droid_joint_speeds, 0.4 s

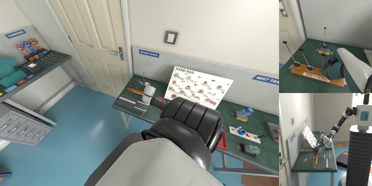R joints -15 35 94 -8 -48 110, 410 -501 865, 52 12 -85, 24 -97 1, 0, tips 15 37 125, 17 51 125, 7 44 67, -10 41 60, -22 41 54. Torso joints 444. Base. Head -48 52. Camera 40 -62 1540, 41 -45 -79, -74 -67 0

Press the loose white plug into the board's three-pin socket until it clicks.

[0.00, 0.00, 0.00, 0.00, 0.00, 0.00, 0.94, 0.000, -0.005, -0.002, -0.005, 0.027, -0.002, 0.000, 0.000, 0.013, 0.000, 0.000, 0.006, 0.001, -0.004, 0.008, 0.000, 0.000, 0.000, 0.000, 0.00, 0.00]
